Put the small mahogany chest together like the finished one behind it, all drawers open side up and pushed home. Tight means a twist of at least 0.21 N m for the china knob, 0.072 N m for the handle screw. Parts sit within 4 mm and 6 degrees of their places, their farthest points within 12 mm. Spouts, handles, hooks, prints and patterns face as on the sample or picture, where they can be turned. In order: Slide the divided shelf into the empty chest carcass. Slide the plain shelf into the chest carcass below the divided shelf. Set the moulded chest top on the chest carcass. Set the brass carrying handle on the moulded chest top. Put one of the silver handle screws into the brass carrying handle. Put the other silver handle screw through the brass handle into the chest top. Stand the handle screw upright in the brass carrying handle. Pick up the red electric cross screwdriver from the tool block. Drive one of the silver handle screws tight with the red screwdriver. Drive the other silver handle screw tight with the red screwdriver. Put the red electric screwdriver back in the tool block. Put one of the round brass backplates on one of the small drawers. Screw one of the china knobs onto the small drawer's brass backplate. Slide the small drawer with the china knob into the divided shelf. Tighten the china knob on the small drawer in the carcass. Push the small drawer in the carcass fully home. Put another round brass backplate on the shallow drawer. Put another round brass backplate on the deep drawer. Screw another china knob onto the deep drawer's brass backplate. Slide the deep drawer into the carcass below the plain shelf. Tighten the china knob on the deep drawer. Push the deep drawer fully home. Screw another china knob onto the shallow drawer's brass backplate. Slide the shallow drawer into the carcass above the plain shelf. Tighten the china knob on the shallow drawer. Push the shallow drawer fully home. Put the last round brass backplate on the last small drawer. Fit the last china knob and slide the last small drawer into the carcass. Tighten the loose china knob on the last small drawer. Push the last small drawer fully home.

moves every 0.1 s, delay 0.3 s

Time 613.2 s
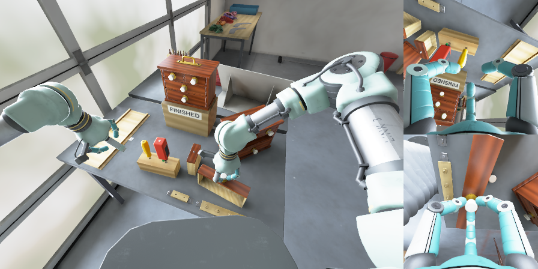C547 R521648328501600500572499569022t500481646i517510646m484509646e576545325 L424613340512595529415525454043t500530632i526486632m475485632e368572275 E496547

Rt500499500m498501500
R501498498500500501500t500498500i501501500
R500497499500500502500t500497500m498502500
R500497500500488502500i502501501
R501497500500467501500m498501501
R502498499500446500500
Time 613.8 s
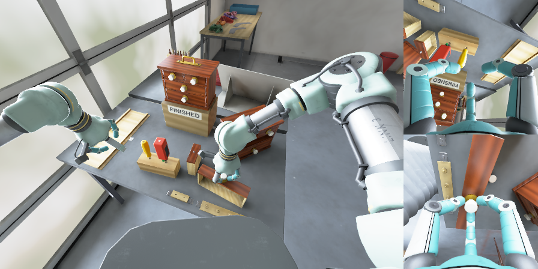C547 R521648328501600500573499569028t500478646i519511646m481511646e577546325 L424613339513595529415525454043t500530632i526486632m475485632e368572275 E496547

R501499499500435500500
R501499499500431500500t500500501i500501500
R501499499500431500500
R501499499500431500500
R501499499500431500500
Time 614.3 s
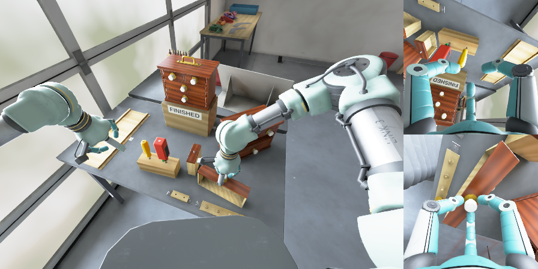C547 R521647328500600500522500597031t500476646i521511647m479512647e579548324 L424613339512595529415525454043t500530632i526486632m475485632e367572275 E496547

R501499499500430500500
R501499499501430500500
R501499498500430500500
R501499499500430500500
R501499499500431500500
